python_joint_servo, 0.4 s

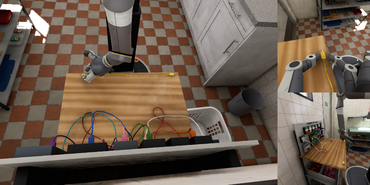R joints 13 72 2 119 98 -52 121, 342 -239 838, -21 -65 -73, -95 32 -1, 24, tips 0 -24 175, 30 125 157, 0 22 178, -30 124 157. Torso joints 965. Camera 862 -120 1565, -45 17 -88, 16 98 11
arm.servo_j([0.222, 1.254, 0.040, 2.078, 1.718, -0.916, 2.110])
arm.gripper.move(0.024)
arm.move_thumb(0.000, -0.024, 0.175)
arm.move_index(0.030, 0.125, 0.157)
arm.move_middle(0.000, 0.022, 0.178)
arm.move_ring(-0.030, 0.124, 0.157)
torso.move(0.965)

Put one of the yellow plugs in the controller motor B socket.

arm.servo_j([0.229, 1.309, 0.038, 2.035, 1.699, -0.917, 2.125])
arm.gripper.move(0.020)
arm.move_thumb(0.000, -0.021, 0.175)
arm.move_index(0.030, 0.125, 0.156)
arm.move_middle(0.000, 0.018, 0.178)
torso.move(0.966)
